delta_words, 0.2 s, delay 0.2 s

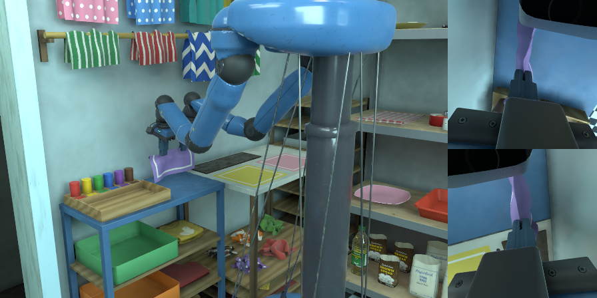R -190 455 1855, -23 97 9, -71 -23 66, 2. L -267 455 1773, -10 97 21, 71 22 -67, 2. Base. Camera 1323, 0 24 97, 100 1 0

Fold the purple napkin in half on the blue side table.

R right 20 down 16 near 20 tipaway 4 tipleft 4 close 2 L right 20 down 15 near 20 tipaway 4 tipleft 4 close 2 B500500500
